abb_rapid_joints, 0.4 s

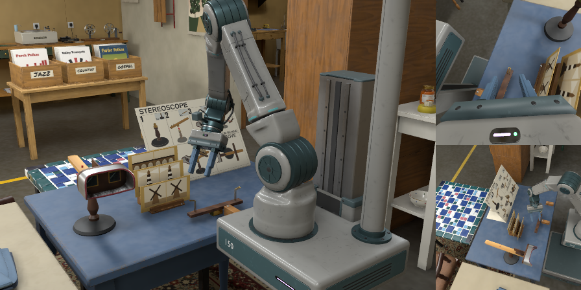R joints 80 29 -28 120 40 67 20, 66 -365 147, 49 24 -84, 42 -91 -1, 46. Torso joints 529. Base. Camera 761 741 644, -54 -78 -30, -82 57 0
MoveAbsJ [80.3,29.2,-28.5,119.6,40.1,66.8,19.8], vmax, fine, tool0;
g_MoveTo 46.5;
Set_torso [529.1];
Set_base [0.0,0.0,0.0];

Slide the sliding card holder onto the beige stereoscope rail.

MoveAbsJ [91.2,34.3,-31.8,124.5,50.5,60.8,14.5], vmax, fine, tool0;
Set_base [0.1,0.0,0.0];
